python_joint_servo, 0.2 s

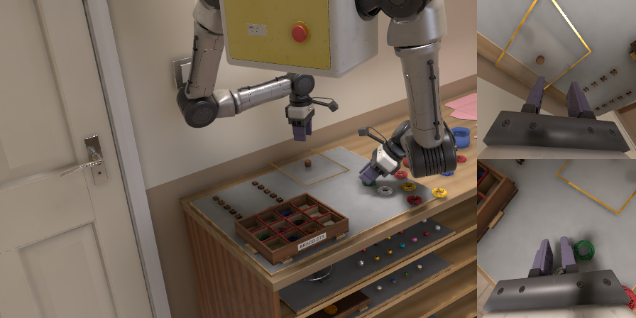R joints 5 8 -35 78 53 -76 87, 311 5 65, -29 62 -73, 91 42 0, 18. L joints -4 28 -26 112 23 -95 -45, 330 235 150, 0 0 -100, -98 -21 0, 40. Torso joints 602. Base. Camera -1022 -697 864, 67 60 -43, 63 -77 -11
right.servo_j([0.080, 0.133, -0.607, 1.365, 0.932, -1.324, 1.522])
right.gripper.move(0.018)
left.servo_j([-0.063, 0.490, -0.450, 1.956, 0.409, -1.663, -0.792])
left.gripper.move(0.040)
torso.move(0.602)
base.move(0.000, 0.000, 0.000)

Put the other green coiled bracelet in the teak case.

right.servo_j([0.082, 0.131, -0.607, 1.357, 0.930, -1.318, 1.518])
left.servo_j([-0.062, 0.490, -0.450, 1.956, 0.410, -1.663, -0.792])
